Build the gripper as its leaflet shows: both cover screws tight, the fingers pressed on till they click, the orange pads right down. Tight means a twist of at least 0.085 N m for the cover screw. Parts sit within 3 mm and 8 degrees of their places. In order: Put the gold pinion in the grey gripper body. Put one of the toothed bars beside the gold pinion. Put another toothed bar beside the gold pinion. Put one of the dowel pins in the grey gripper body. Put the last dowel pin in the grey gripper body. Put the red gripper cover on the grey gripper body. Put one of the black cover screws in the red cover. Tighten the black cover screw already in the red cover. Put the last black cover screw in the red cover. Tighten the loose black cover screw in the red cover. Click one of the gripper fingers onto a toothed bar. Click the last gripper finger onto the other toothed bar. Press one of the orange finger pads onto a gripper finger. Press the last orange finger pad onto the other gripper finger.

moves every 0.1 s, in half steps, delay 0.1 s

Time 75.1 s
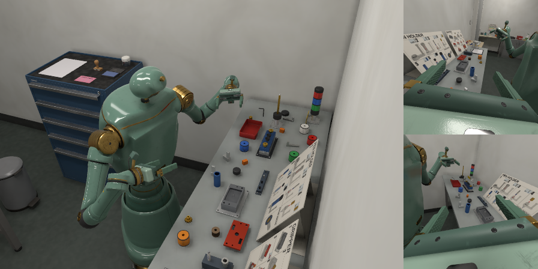C536 R459716504574518565566461436110e376764479 L527723617486510402402513515110e486771672

hold
B498503504
B494510515
R500498504 L500500504 B489518530
B484526544
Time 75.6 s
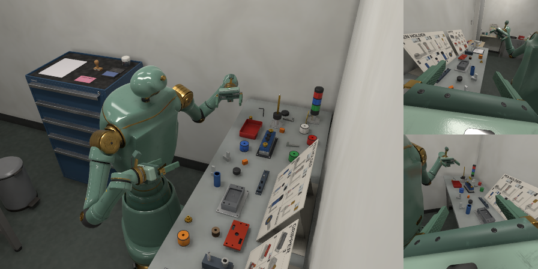C536 R462717508572518567568461438110e378764480 L527723623489510401402513513110e485771676

B480533553
B478536558
B477536559
B479533555
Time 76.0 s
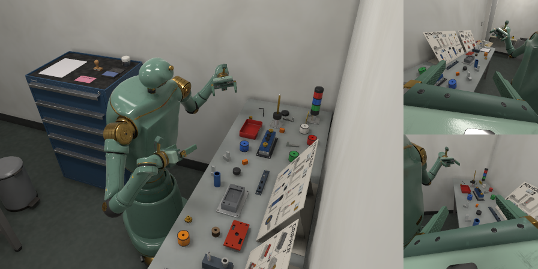C536 R479716539559518579578461451110e403764496 L523723663507510401401513495110e471771708

B482528547
B487521534
B493513519
hold
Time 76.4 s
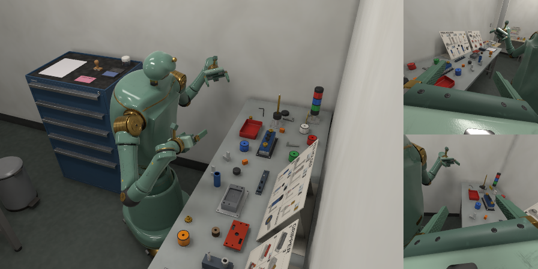C536 R486716557550518585583461459110e415764507 L517723685517510402402513484110e460771725

hold
hold
hold
hold
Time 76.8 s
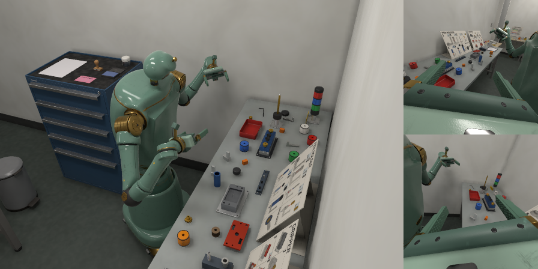C536 R486716557550518585583461459110e415764507 L517723685517510402402513484110e460771725

hold
hold
hold
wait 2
R499496502501500498500
